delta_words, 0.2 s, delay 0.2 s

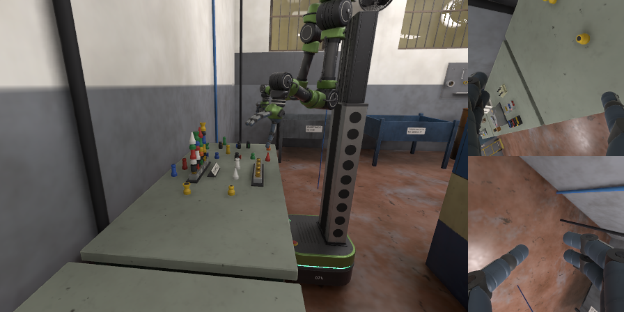R 227 259 2071, -27 82 51, -40 -58 71, 40, tips 0 -29 145, 12 28 147, -12 28 147. L 105 197 948, -57 70 -43, 56 71 42, 126, tips 0 75 145, 12 -74 147, -12 -74 147. Base. Camera 462, 0 29 96, 100 0 0

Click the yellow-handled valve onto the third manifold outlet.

R right 2 down 5 away 8 tipaway 0 open 1t500500501i500500500m500500500 L right 2 up 5 away 8 tipaway 0 B509519511
